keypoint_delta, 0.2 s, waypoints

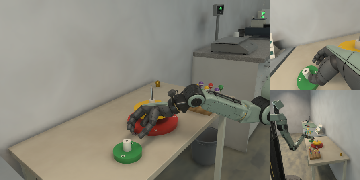R -19 460 777, -62 64 -44, -58 0 81, 48, tips 19 23 149, 31 90 150, 8 90 150, -13 49 79. Camera 547, -2 35 94, 100 6 0

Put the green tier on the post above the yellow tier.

R483517486498500503503500495t500500500i500500500m500500500r500500500
